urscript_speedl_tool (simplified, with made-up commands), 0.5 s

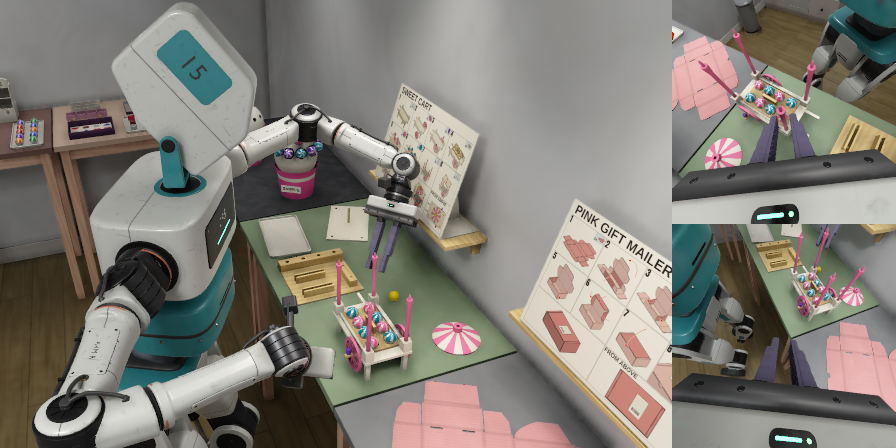R -49 842 859, 9 76 64, 99 0 -14, 20. L 107 879 1252, -29 79 -54, -88 0 47, 22. Base. Camera 1054, 0 52 85, 100 -1 0

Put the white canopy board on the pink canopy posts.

right: speedl(in_tool([0.000, 0.000, 0.000, 0.00, 0.00, 0.00]), a=5)
right: rq_move(215)
left: speedl(in_tool([-0.069, 0.075, -0.102, 0.20, -0.06, -0.30]), a=5)
left: rq_move(199)
set_base([0.000, 0.000, 0.000])
